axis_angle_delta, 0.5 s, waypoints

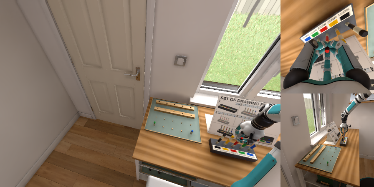R 527 -281 148, 0 0 -100, 99 14 0, 13, tips 0 -13 146, 13 -3 147, 8 12 147, -9 13 146, -14 -4 147. Base. Camera 22 209 845, 70 21 -68, 28 -96 0

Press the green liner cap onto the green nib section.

position: 0.2 3.1 3.9; gripper: 2.9; thumb: 0.0 -0.9 0.0; index: 1.0 -0.4 0.0; middle: 0.5 0.7 -0.1; ring: -0.4 0.5 0.0; little: -0.8 -0.3 0.0
base: 0.0 0.0 0.0
